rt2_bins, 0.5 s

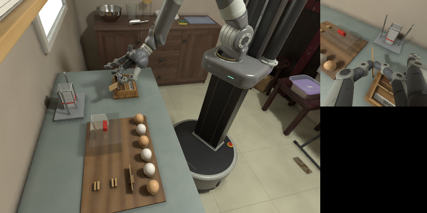R 528 -286 147, 77 -7 -63, -4 -100 6, 0, tips 0 -13 175, 30 103 174, 0 9 177, -30 103 174. Base. Camera 940 376 676, -54 -50 -67, -73 68 7

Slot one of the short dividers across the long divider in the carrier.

0 64 67 111 129 118 77 255 128 128 128 128 128 128 128 128 128 128 128 128 128 128 128
